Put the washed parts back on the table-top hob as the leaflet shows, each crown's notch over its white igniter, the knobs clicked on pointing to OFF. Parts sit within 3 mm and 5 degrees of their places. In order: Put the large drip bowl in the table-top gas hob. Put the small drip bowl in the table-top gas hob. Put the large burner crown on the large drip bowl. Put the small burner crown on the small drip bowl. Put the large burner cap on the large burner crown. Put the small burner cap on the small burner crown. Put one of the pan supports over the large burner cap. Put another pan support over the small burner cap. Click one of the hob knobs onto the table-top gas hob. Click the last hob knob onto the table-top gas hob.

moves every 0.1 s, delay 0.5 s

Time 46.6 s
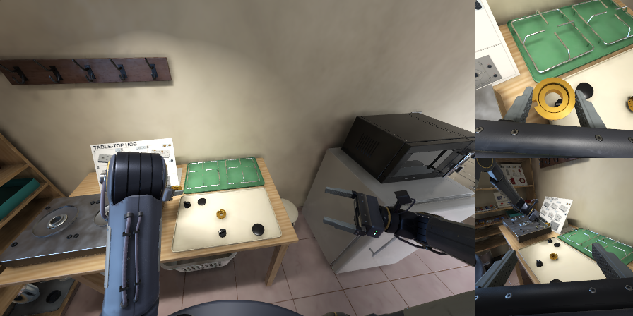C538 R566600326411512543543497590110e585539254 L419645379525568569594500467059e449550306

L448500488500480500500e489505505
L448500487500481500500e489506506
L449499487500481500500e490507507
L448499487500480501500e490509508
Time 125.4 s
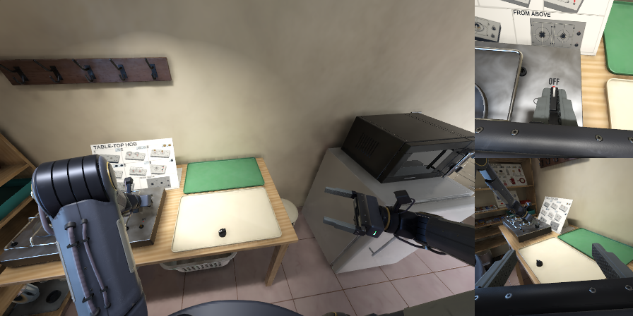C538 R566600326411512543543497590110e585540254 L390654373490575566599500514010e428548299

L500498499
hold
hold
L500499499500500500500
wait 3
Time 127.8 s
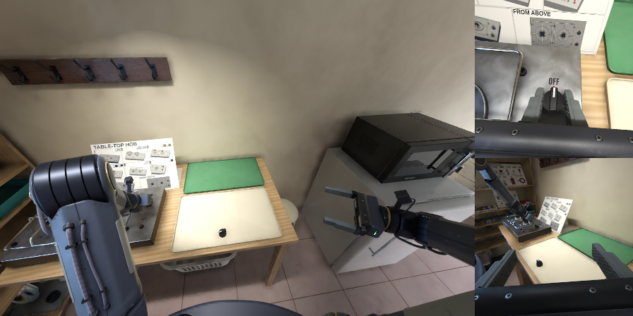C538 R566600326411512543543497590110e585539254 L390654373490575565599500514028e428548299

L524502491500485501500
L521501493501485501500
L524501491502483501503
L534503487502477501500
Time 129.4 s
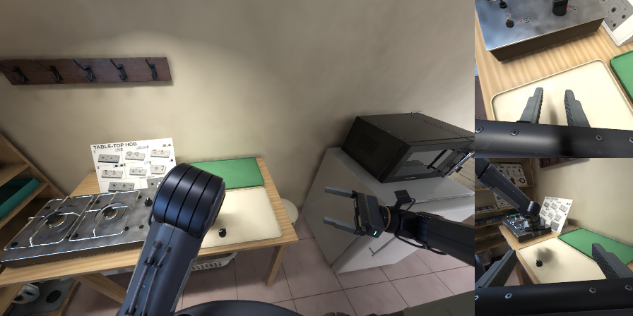C538 R566600326411512543543497590110e585539254 L446651353443581512519499598031e476547293

L534508492504481488500e483502508
L520509496503489493500e489504509
L508509498502495497500e494505508
L502506499501498498500e497503505
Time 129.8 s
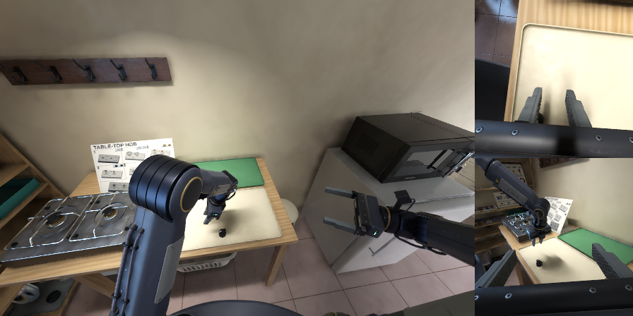C538 R566600326411512543543497590110e585540254 L469655345466594491475500597034e465547298

hold
hold
L499499500500500500500
hold
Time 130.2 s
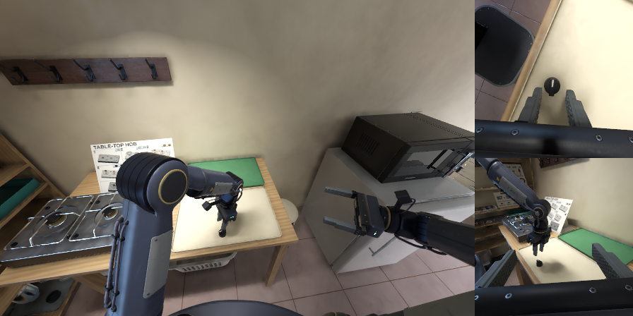C538 R566600326411512543543497590110e585539254 L482659342481598490453500588034e460548301

L498501499
L497507498500502500500
L495515497500503500500
L495523497500504500500
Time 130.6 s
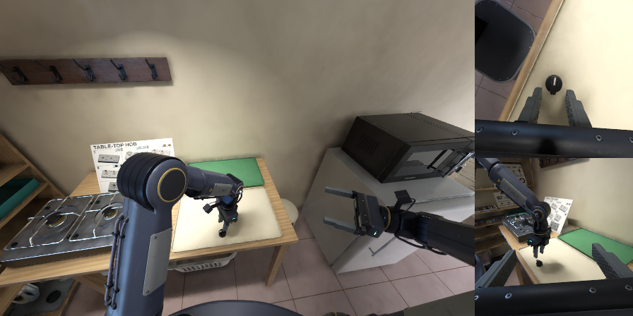C538 R566600326411512543543497590110e585539254 L482660342482598490452500588034e460548302

L495526498500504500500
L496521498
L498513499
L499506499
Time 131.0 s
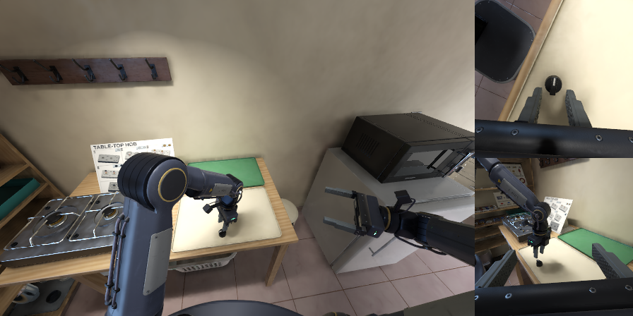C538 R566600326411512543543497590110e585539254 L482662342481598490453500588034e461549303

hold
hold
L500499499500500499466
hold
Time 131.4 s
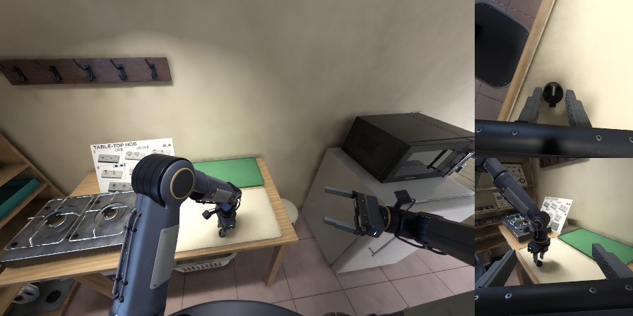C538 R566600326411512543543497590110e585539254 L480671341481598491457500590034e463553307

L499499499
hold
hold
hold
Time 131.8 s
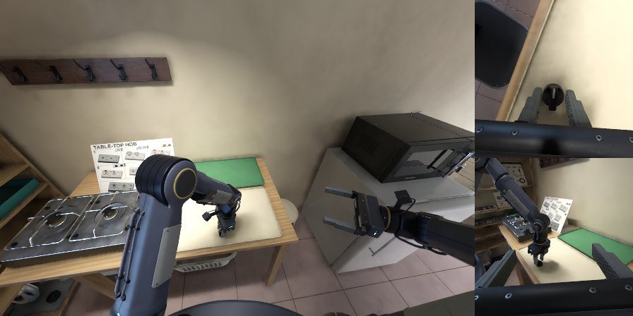C538 R566600326411512543543497590110e585539254 L480672342481598491457500590034e463554307

hold
hold
hold
hold
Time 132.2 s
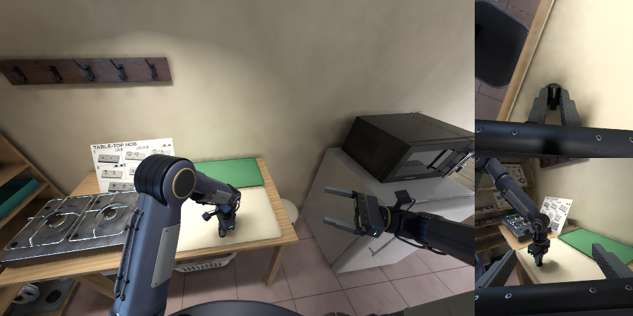C538 R566600326411512543543497590110e585539254 L480672341482598491457500590010e462553307

L499492500
L497483500500501500500
L486476499501508500500
L473474499500516500500
L460478499500523500500
L452484500500528500500
L448487500500531501500
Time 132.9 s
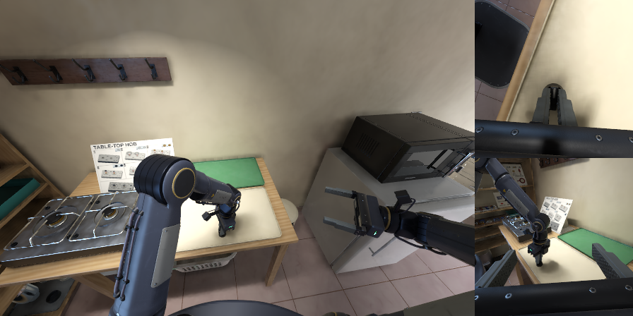C538 R566600326411512543543497590110e585539254 L480670342482598491457500590010e461552306

L448488499500532501500
L448488499500532500500
L448488499500532500500
L449489500500531500500
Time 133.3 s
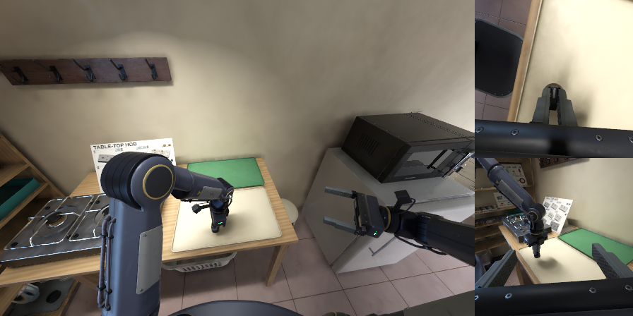C538 R566600326411512543543497590110e585539254 L468661342480598496481500598010e448545299

L449489500500532500500
L450489500500532500500
L450488499500532500500
L450488499500532500500
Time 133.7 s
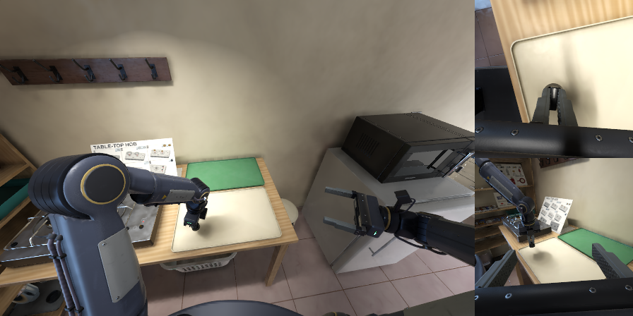C538 R566600326411512543543497590110e585539254 L446656342480598505526500596010e432541290

L449488499501532500500
L451489498501531501500
L455490499500529501500
L462496499500525500500
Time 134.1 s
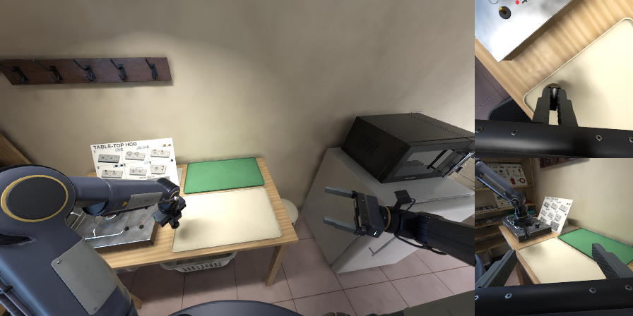C538 R566600326411512543543497590110e585540254 L426652343485598513566500575010e420540278

L468501499500521500500
L482508499500513500500
L493511499
L499508499
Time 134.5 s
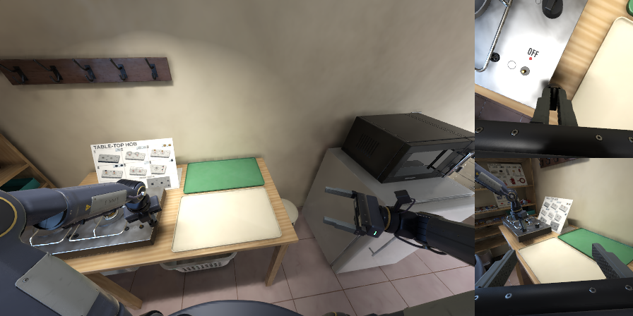C538 R566600326411512543543497590110e586540254 L405647343492598519592500539010e414540271

hold
hold
hold
L501501499
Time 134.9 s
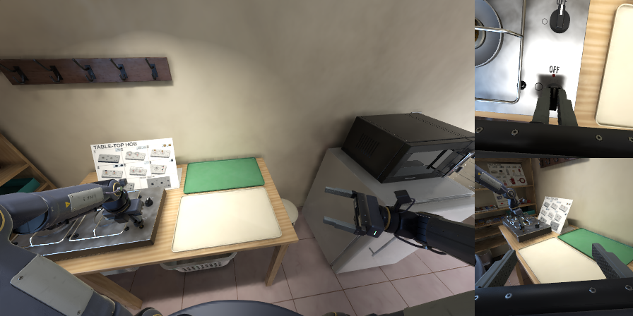C538 R566600326411512543543497590110e586540254 L394649343497598520599500515010e410542272

L501504500
L500505500500501500500
L500505499e495503501
L500505499e494503500
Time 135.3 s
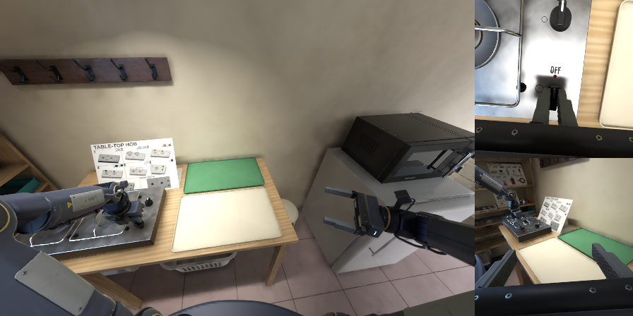C538 R566600326411512543543497590110e585539254 L394650343497598520599500515010e410542272

L500506499
L500506499
L500505498
L500505498
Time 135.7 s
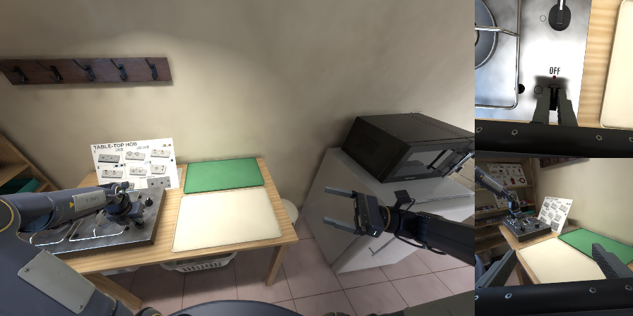C538 R566600326411512543543497590110e585540254 L394652343497598520599500514010e410543273

L500506499
L500508499e494504503
L500510499e493505503
L500512498e494506504
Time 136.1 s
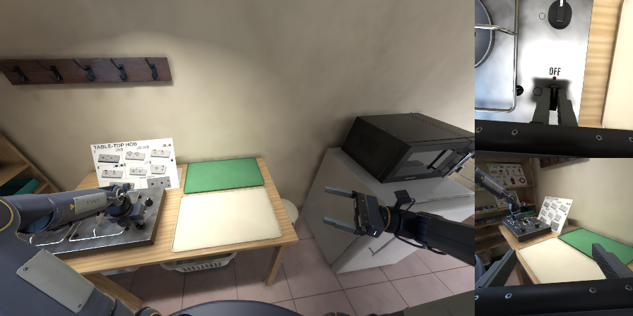C538 R566600326411512543543497590110e585540254 L394654343497598520599500514010e408544274

L500514498e495506506
L499500500500500500500
L500500499499500499500
hold
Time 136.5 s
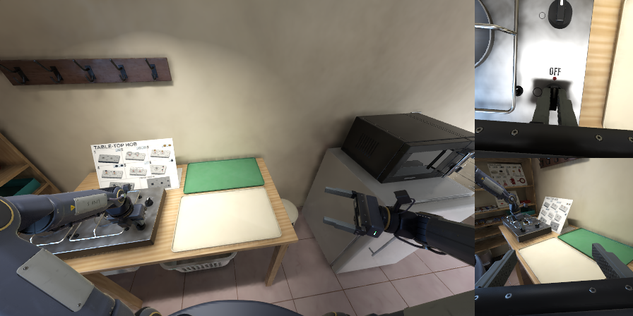C538 R566600326411512543543497590110e585540254 L394655343497598521599500514010e406545275

hold
hold
hold
R500500499 L500499498
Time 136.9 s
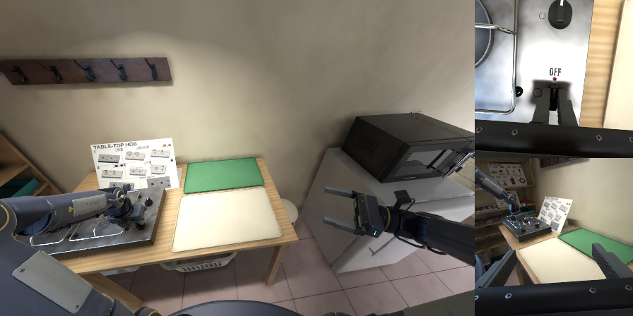C538 R566599326411512543543497590110e585539254 L394655343497598522599500514010e406545273

L500498498
hold
hold
L500499499500500500500
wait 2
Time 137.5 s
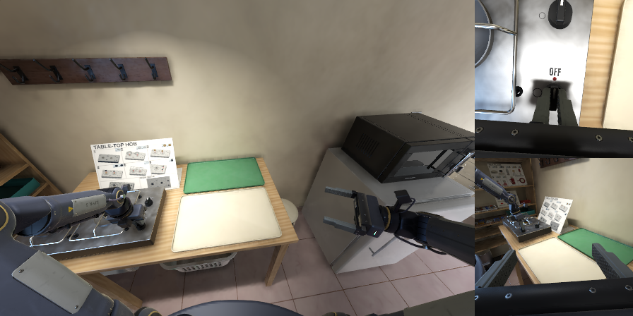C538 R566600326411512543543497590110e586539254 L394655343497598521599500514010e406545273

hold
L500499499500500500518
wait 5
L500499499
L500492499499500500500
L501482498499500500504
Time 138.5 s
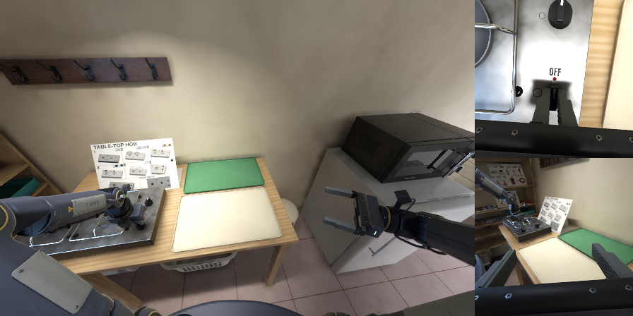C538 R566600326411512543543497590110e585539254 L394655343497598522599500514018e406545273

L505468500502500500500
L509458501506500501512
L518459503511500502500
L526468505516500502509
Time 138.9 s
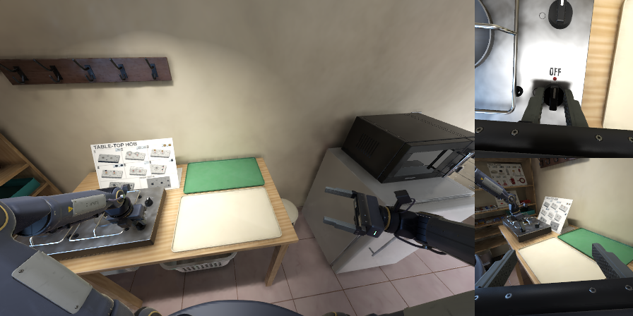C538 R566600326411512543543497590110e586540254 L394655343497598521599500514028e407545273

L530476507519500503500
L531480507520500503508
L530482506519500503500
L528482505518500503503
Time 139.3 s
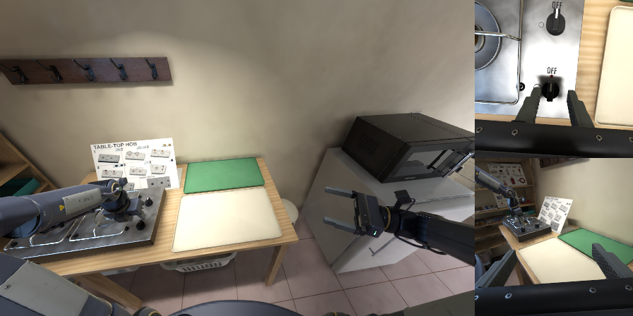C538 R566600326411512543543497590110e585539254 L397641343496596526599500514040e413539263

L523485504515500502500
L516490503510500501500
L508495502505500500500
hold
